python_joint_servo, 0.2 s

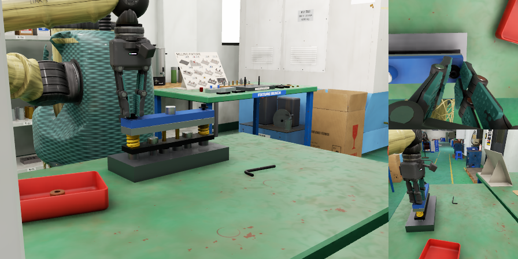R joints 112 52 90 120 -69 -98 -97, 589 -177 1002, 0 0 -100, -24 -97 0, 17. Torso joints 476. Base. Camera 1378 -571 1125, -80 57 -19, 58 81 0
arm.servo_j([1.961, 0.909, 1.563, 2.101, -1.208, -1.707, -1.686])
arm.gripper.move(0.017)
torso.move(0.476)
base.move(0.000, 0.000, 0.000)

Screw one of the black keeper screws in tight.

arm.servo_j([1.923, 0.908, 1.606, 2.101, -1.220, -1.727, -2.130])
